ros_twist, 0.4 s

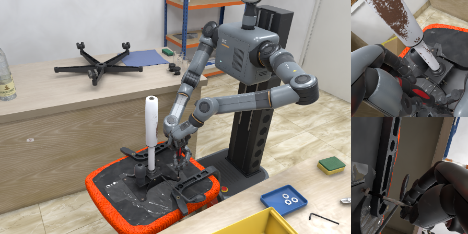R 562 218 697, 68 52 -51, -61 79 0, 0, tips 17 41 123, 24 53 124, 6 48 124, -13 50 121. L 568 229 833, -6 -6 -100, -97 24 5, 22, tips 19 -29 123, 25 -67 124, 6 -67 124, -14 -43 57. Camera 1092 1025 1584, -45 -71 -54, -86 52 3

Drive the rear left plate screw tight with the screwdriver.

right_twist: {linear: {x: 0.001, y: 0.000, z: 0.000}, angular: {x: 0.00, y: 0.00, z: 0.00}}
right_gripper: {position: 0.000}
right_thumb: {thumb_x: 0.002, thumb_y: 0.018, thumb_z: -0.009}
right_index: {index_x: -0.003, index_y: -0.008, index_z: -0.003}
right_middle: {middle_x: 0.000, middle_y: -0.003, middle_z: 0.000}
right_ring: {ring_x: 0.000, ring_y: -0.006, ring_z: -0.002}
left_twist: {linear: {x: -0.001, y: 0.002, z: 0.000}, angular: {x: -0.07, y: -0.09, z: -1.23}}
left_gripper: {position: 0.007}
left_thumb: {thumb_x: 0.000, thumb_y: 0.000, thumb_z: 0.000}
left_index: {index_x: 0.000, index_y: 0.000, index_z: 0.000}
left_middle: {middle_x: 0.000, middle_y: 0.000, middle_z: 0.000}
left_ring: {ring_x: 0.000, ring_y: 0.000, ring_z: 0.000}
